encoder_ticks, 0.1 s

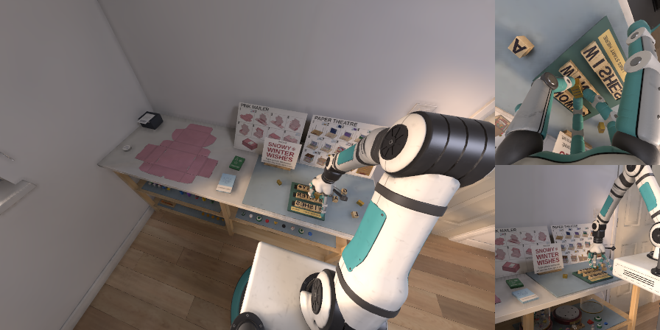R joints 1 29 120 0 32 -89, 507 -9 70, -1 0 -100, 3 100 0, 23, tips 0 -20 147, 101 -33 139, 10 14 146, -12 18 148, -102 -33 139. Torso joints 688. Base. Camera 14 209 828, 59 19 -78, 30 -95 0
2061,2373,3411,2046,2414,1035,23,0,-20,147,101,-33,139,10,14,146,-12,18,148,-102,-33,139,688,0,0,2048

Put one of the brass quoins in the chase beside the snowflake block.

2021,2390,3362,2046,2469,1279,8,0,-16,145,100,-32,140,9,13,146,-8,11,144,-104,-34,136,688,0,0,2048
